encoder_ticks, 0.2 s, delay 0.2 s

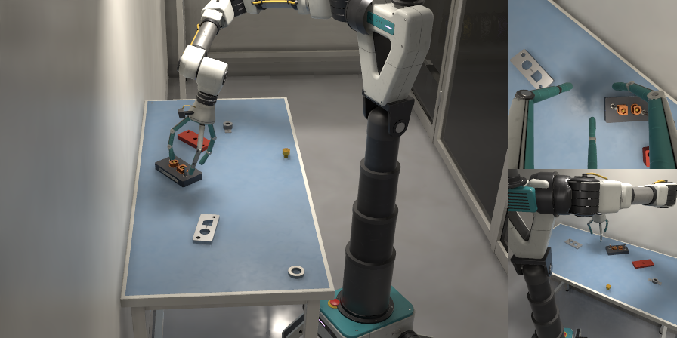R joints 76 60 -95 106 -116 66 -21, 521 -263 968, 28 -3 -96, -28 -96 -5, 90, tips 0 -52 200, 45 26 200, -44 25 200. Torso joints 527. Base. Camera 1281 1504 2113, -42 -75 -52, -88 48 1
2913,2733,966,3253,723,2803,1810,90,0,-52,200,45,26,200,-44,25,200,527,0,0,2048

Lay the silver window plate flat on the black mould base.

2927,2680,936,3307,608,2780,1740,90,0,-52,200,45,26,200,-44,26,200,527,0,0,2048
